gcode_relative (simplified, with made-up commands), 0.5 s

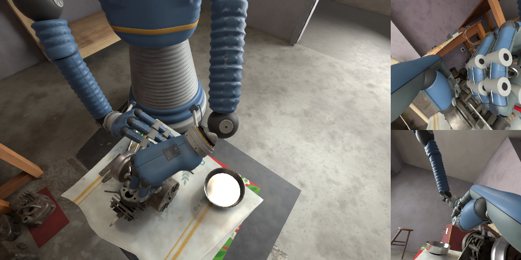R 682 49 165, 48 83 -28, 35 11 93, 0, tips 27 70 195, 36 88 198, 8 80 198, -22 82 194. L 828 -25 142, 17 -40 -90, -37 82 -44, 0, tips 37 -70 129, 34 -67 194, 10 -70 120, -18 -65 106. Camera 1040 111 722, -57 6 -82, 9 100 1

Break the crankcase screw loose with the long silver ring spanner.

T1 G91 G1 X-9.2 Y6.5 Z-30.8
T1 M100 (thumb) -3.2 -24.1 7.7
T1 M100 (index) 1.5 12.9 5.2
T1 M100 (middle) -0.6 7.0 3.0
T2 G91 G1 X-0.3 Y-0.1 Z0.3
